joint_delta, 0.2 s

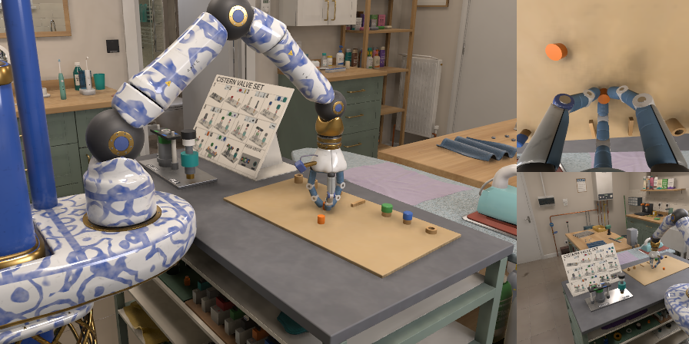R joints 8 41 -2 94 2 44 -70, 561 -80 27, 2 0 -100, 51 86 1, 14, tips 0 -13 148, 14 8 148, -13 8 148. Torso joints 585. Base. Camera -250 -947 503, 54 78 -32, 82 -57 0

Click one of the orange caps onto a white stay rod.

R500501500500500500500486t500516490i479487485m521487484
